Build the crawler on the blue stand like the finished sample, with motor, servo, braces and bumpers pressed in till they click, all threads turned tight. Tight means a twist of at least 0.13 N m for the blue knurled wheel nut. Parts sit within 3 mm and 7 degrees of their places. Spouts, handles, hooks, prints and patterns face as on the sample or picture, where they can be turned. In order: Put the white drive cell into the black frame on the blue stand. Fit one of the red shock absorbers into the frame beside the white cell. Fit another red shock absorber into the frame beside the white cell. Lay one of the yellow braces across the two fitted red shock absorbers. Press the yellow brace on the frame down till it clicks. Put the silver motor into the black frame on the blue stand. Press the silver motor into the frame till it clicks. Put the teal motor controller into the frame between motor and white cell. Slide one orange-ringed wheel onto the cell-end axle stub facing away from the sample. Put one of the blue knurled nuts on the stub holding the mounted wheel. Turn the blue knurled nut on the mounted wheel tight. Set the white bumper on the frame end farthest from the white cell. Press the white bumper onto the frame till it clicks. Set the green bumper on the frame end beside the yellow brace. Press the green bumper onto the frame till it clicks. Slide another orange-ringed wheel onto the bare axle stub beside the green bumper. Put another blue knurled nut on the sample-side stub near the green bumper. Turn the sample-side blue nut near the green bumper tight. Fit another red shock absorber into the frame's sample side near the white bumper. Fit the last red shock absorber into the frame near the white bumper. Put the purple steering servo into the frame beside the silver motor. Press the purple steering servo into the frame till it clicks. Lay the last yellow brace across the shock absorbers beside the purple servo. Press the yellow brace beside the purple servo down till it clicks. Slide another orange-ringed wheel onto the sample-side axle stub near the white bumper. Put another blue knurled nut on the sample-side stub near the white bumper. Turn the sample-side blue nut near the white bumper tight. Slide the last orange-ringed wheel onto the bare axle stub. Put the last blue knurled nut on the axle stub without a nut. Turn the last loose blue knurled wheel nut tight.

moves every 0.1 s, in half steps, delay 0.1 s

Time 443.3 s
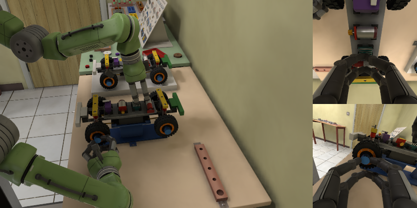C537 R455656396467518593591480537016t518485646i518517645m482504643r482495643e413602344 L488634430517599504484499599000t518503645i518494645m482495645r482504646e403587439

R496502498484504541500
R496500498484506545500
R496498500484506545500t501529483i500460475m500467476r500534476
R496496500484506541500i500459475m500466475r500534475
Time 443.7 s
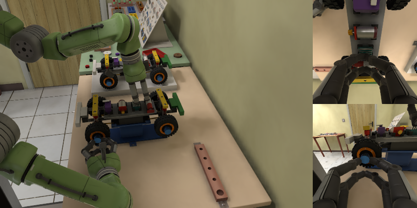C537 R454657395465518592593513533015t517486646i518516645m482504643r482495643e414601344 L488634430517599504484499599000t518503645i518494645m482495645r482504646e403587439

R498496500490504527500t502531481i500458473m500464473r500536473
hold
hold
Rt501524487i500467482m500471481r500529481
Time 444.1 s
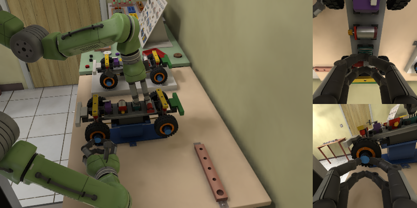C537 R453657395464518592592525531014t517486646i518516645m482504643r482495643e413600344 L488634430517599504484499599000t518503645i518494645m482495645r482504646e403587439

Rt500509497i500487496m500489495r500511495
Rt500499500i500500501m500500501r500500501
Ri500501500m500501500r500499500
Rt501499499i500502499m500501499r500499499
Rt501499499i500502499m500501499r500498499
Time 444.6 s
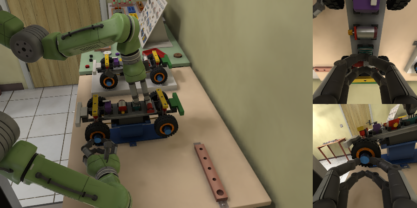C537 R453656395464518592592525531020t516482647i518518646m482507645r482493644e414600344 L488634430517599504484499599000t518503645i518494645m482495645r482504646e403587439

Rt500498499i500503499m500503499r500497499
Ri500503500
Ri500501500
Rt501499500i500499501m500505501r500496501
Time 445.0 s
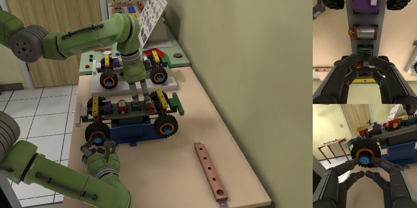C537 R453656395464518592592526531024t517480646i518520645m482509643r482491643e414600344 L488634430517599504484499599000t518503645i518494645m482495645r482504646e403587439

Rt501500501i500499501m500509502r500492502
Ri500500501m500509503r500491503
Rt501500501m500507502r500492502
Rm500504501
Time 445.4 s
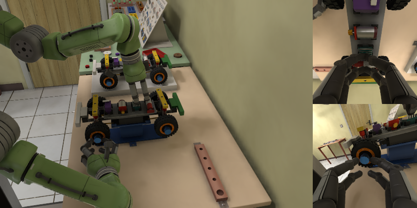C537 R453656395464518592592526531024t518480646i518520646m482517646r482483645e414600344 L488634430517599504484499599000t518503645i518494645m482495645r482504646e403587439

Rm500503501r500497501
L496520502t501471480i500542469m500540469r500460468
R503498494 L496510502t501479487i500532479m500530479r500470478
R507494485t500497500i500503500m500503500r500497500 L496498502t501498497i500510495m500508494r500492494
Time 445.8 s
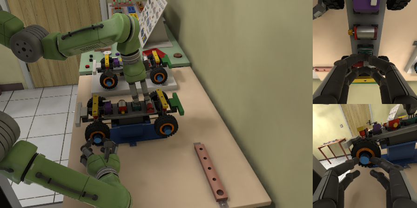C537 R453656395464518592592526531025t518480647i518520646m482521647r482479647e414600344 L488634430516599504484499599000t518503645i518494645m482495645r482504646e403587439

R510480473t500491500i500509501m500508500r500492500 L496490502t500511501i500492501m500491501r500509501
R511462465t500486500i500514501m500514500r500487500e501488492 L496482502t500512501i500490501m500489501r500511501
R509428467t500485500i500515500m500515500r500485500e488480495 L491474507e498500502
R506398474t500490500 L484470519500500500500t500503501i500495501m500495501r500505501
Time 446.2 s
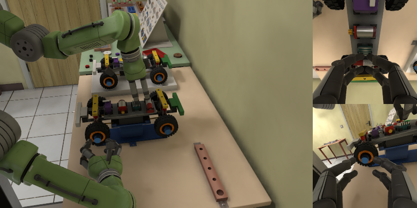C537 R457648388465518592592526530049t518467647i518532647m482532647r482468647e413597342 L488631431516599504484498599012t518515646i518487646m482486646r482513646e403587439

R503378486 L472472546500500504500t500505501i500493501m500494501r500507501
R502368498i500503500 L457476573497500510500t500510500i500489500m500489500r500511500
R511374513 L448484594497500516500t500516500i500484500m500484500r500516500
R522390526 L445494602496500520500t500518500i500481500m500482500r500518500
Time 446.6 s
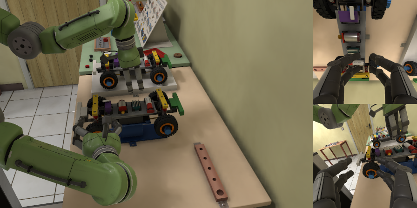C537 R458622387465519592592525530060t518462647i518538647m482537647r482462647e408585343 L480626444510599502484499599031t518524647i518477646m482477646r482523647e399585443

R535426535 L450502594498500520500t500514500i500485500m500485500r500515500
R545460538 L459506577499500516500t500508500m500491500
R548482522 L469506552
R544494502 L479502530
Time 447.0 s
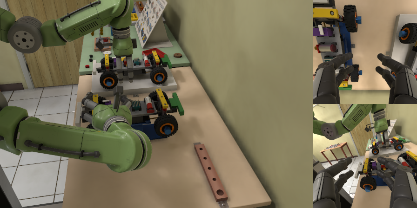C537 R467611393464519591591526531060t518462647i518538647m482537647r482462647e415583344 L471626461500600500484500599059t518538647i518463646m482463647r482537647e397583447

R527502472 L487500513
R508510451
R499534448
R496564455e536482481 Le502502500
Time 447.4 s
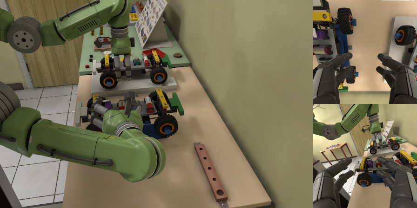C537 R471616384464518592592526531060t518462647i518538647m482538647r482462647e421580341 L469626463500600501484499599060t518538647i518462646m482462647r482538647e396583447

R497596466e538516483 L500500500e502500500
R500618476
R499616488
R499594494
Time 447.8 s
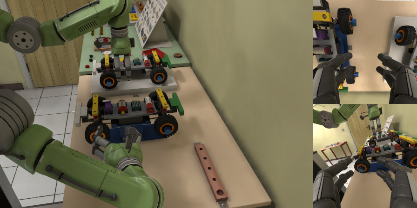C537 R471637380464517592591526531060t518462647i518538647m482538647r482462647e429587338 L470626463500600501484499599060t518538647i518462646m482462647r482538647e396583447

R496568498
R496540500
R496518502
hold
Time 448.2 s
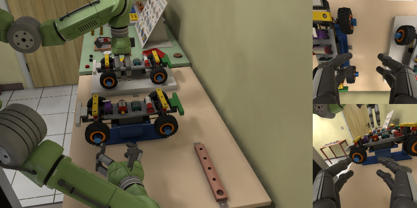C537 R471647380464518592592526531060t518462647i518538647m482538647r482462647e432592337 L469626463500600501484499599060t518538647i518462646m482462647r482538647e396583447

hold
hold
hold
hold
R496498500 L498500502
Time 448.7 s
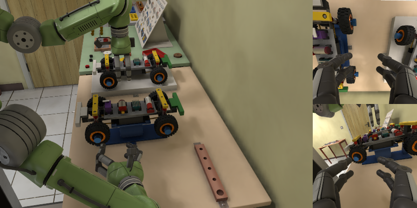C537 R471647380464518592592526531060t518462647i518538647m482538647r482462647e431592337 L469627463500600501484499599060t518538647i518462646m482462647r482538647e396583447

hold
hold
hold
hold
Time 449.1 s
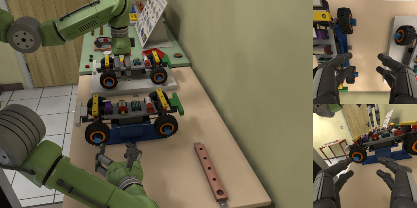C537 R471647380464518592592526531060t518462647i518538647m482538647r482462647e431592337 L469627463500600501484499599060t518538647i518462646m482462647r482538647e396583447

hold
hold
hold
hold
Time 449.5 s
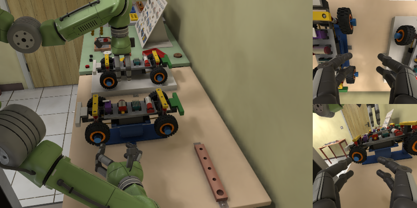C537 R471647380464518592592526531060t518462647i518538647m482538647r482462647e431592337 L469627463500600501484499599060t518538647i518462646m482462647r482538647e396583447

hold
hold
hold
hold
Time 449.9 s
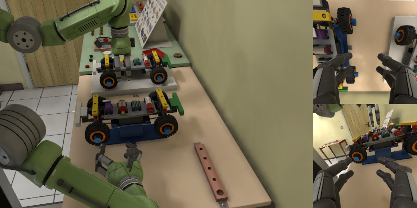C537 R471647380464518592592526531060t518462647i518538647m482538647r482462647e431592337 L469627463500600501484499599060t518538647i518462646m482462647r482538647e396583447

done
